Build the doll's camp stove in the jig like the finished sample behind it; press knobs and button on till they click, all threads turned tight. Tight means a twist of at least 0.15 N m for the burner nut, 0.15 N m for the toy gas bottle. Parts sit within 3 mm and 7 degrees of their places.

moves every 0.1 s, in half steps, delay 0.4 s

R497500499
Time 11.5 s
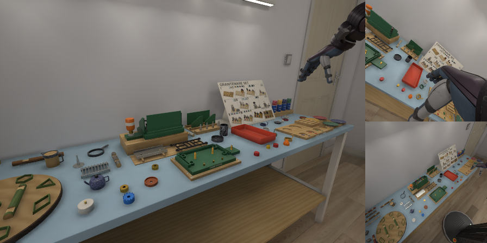C517 R618511412500600500463500593080t513490603i518589604m503590605r489590602l476588586e691453374

hold
Ri501500500r500491501l500498501
Rm501500500r500464495l502480506
Ri502500500m502500500r502446473l505455497
Rr502455456l506448474
Rl504466460
Rr501496480l502488467
Rl500499487
Rr500501496l500500496
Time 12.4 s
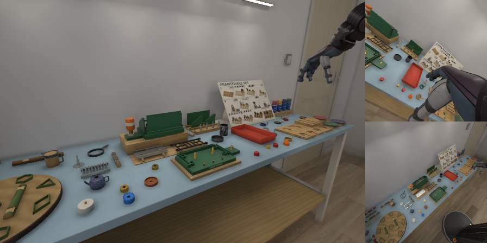C517 R618511412500600500463500593080t513490603i519589604m504590605r489555597l478567591e691453374

Rr500501496l500501498 B500502504
Rr500500498l501500499 B501506514
Rr500500499l500500499 B503512528
B505517543
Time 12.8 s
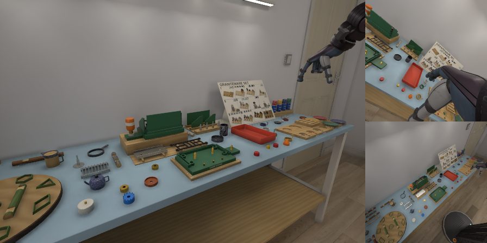C517 R618511412500600500463500593080t513489603i520589604m505590605r492533559l482532552e691454374

B505523555
B506527566
B506531573
R498498497 B506532577
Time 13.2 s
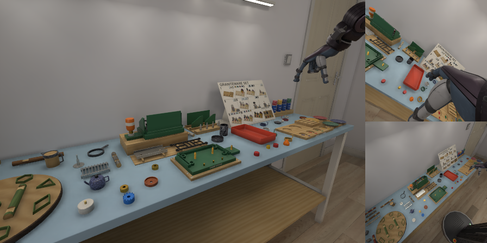C517 R612511413500600500460500591080t513489603i520589604m505590605r492533556l482532551e686454378

B506533578
B506532578
B506531573
B506528567
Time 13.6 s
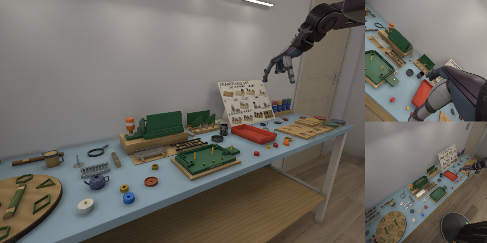C517 R576511412500600500442500581080t513489603i520589604m505590605r492534556l482532550e653454394

B506524558
B504519546
B503514533
B502508519
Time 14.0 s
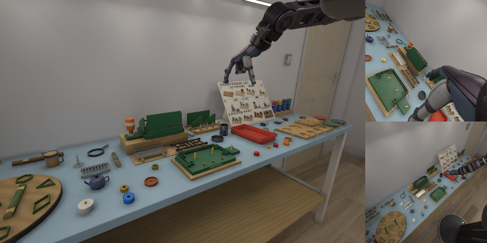C517 R545511404500600500427500569080t513489603i520589604m505590605r492534556l482532550e628453400

hold
hold
hold
hold
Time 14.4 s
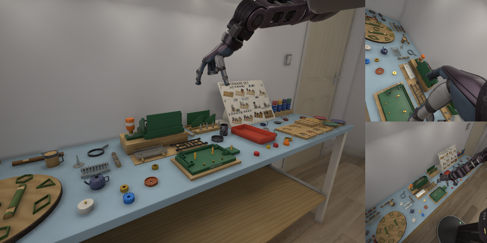C517 R523511395500600500418500558080t513489603i520589604m505590605r492534556l482532550e606453403

hold
hold
hold
hold
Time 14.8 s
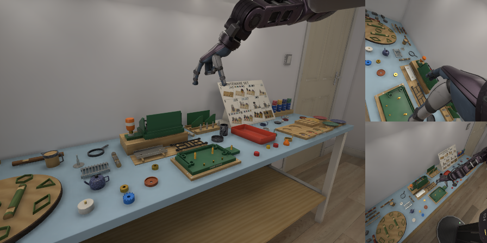C517 R522511394500600500418500557080t513489603i520589604m505590605r492534556l482532550e604453403

hold
hold
hold
R497502499
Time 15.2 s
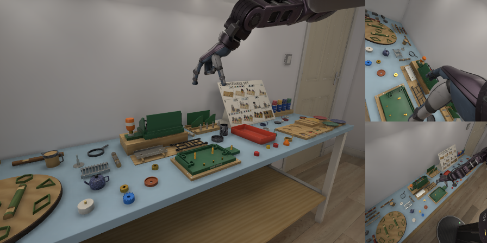C517 R521511394500600500418500557080t513489603i520589604m505590605r492534556l482532550e604453403

R489510505498504501500
R475526517494512502500
R459546528491520501500e462540511
R442566539489528502500e443556512
R426582543488532501500e421566512
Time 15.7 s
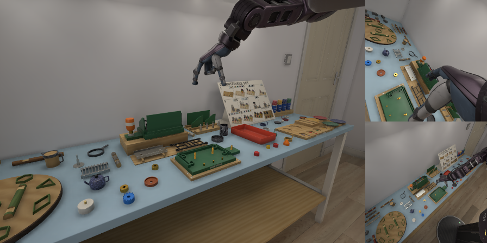C517 R521511394500600500418500557080t513489603i520589604m505590605r492534556l482532550e604453403

R413594540490534500500e405572509
R404600534493534497500e385568506
R398598528499532496500e376560500
R400586524505528497500e373548492
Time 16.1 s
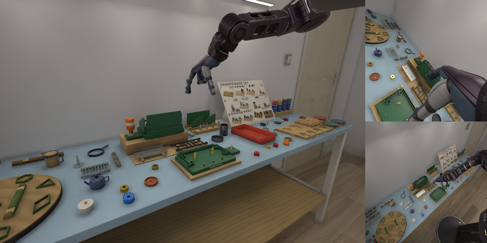C517 R513520400498600494426503568080t513489603i520589604m505590605r492534556l482532550e597460404

R404570519509524496500e379534486
R416552516513520498500e391522482
R430534511515514497500e408512483
R450518508513510498500e435506486
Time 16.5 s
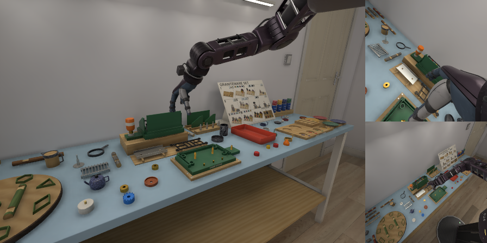C517 R494540406499600490444508582080t513489603i520589604m505590605r492534556l482532550e571475405

R469508504e462504490
R487502502504502502500e485502496
hold
hold
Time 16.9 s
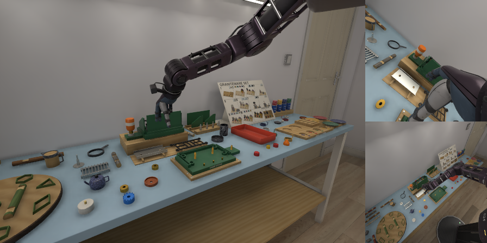C517 R481548409501600497452503588080t513489603i520589604m505590605r492534556l482532550e556478402

hold
hold
hold
hold
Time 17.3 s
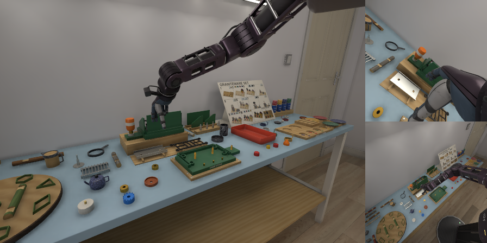C517 R478549410500600500453500589080t513489603i520589604m505590605r492534556l482532550e551479401

R501498494
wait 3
R498508497t500505501i500492501m500495500
R496520498
R491540497m500495500
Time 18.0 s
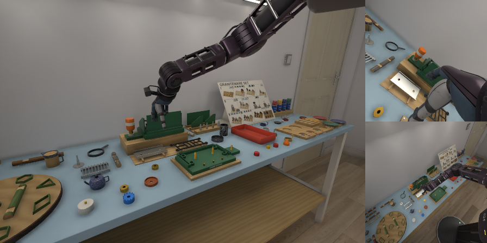C517 R478549410500600500453500589080t513489603i520589604m505590605r492534556l482532550e551479401

R486556497502498499500t500506500i500497500m500495500
R485568496m500495500
R483572497t500507501i500497500m500497500r500500499
R485572496500498500500t501522501i500489501m500490500r500500498l501501498
